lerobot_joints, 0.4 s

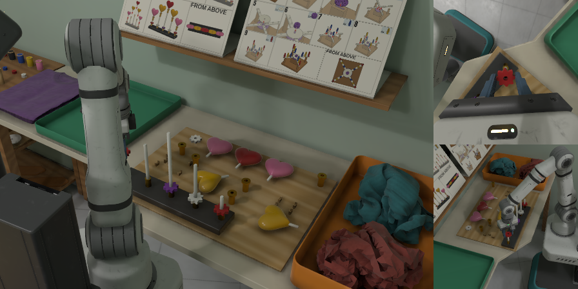R joints -32 7 126 0 47 85, 382 204 907, 0 0 -100, 79 61 0, 41. Torso joints 391. Base. Camera -497 -480 1685, 75 33 -57, 41 -91 2
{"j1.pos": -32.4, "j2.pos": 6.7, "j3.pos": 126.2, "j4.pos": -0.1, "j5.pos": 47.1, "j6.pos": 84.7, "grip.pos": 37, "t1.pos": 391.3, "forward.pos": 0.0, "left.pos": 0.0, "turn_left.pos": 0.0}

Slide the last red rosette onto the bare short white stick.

{"j1.pos": -32.4, "j2.pos": 7.5, "j3.pos": 126.6, "j4.pos": 0.0, "j5.pos": 45.9, "j6.pos": 84.6, "grip.pos": 28, "t1.pos": 391.2, "forward.pos": 0.0, "left.pos": 0.0, "turn_left.pos": 0.0}
